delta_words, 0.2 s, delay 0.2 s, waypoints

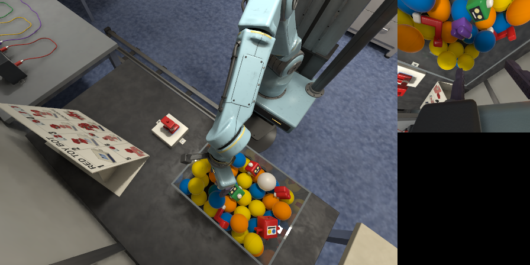R 54 582 133, -8 98 -19, 28 -16 -95, 69. Base. Camera 763, 1 91 41, 100 -1 0

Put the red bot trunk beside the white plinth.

R right 54 near 71 tipaway 15 cw 10 tipright 14 B500500500
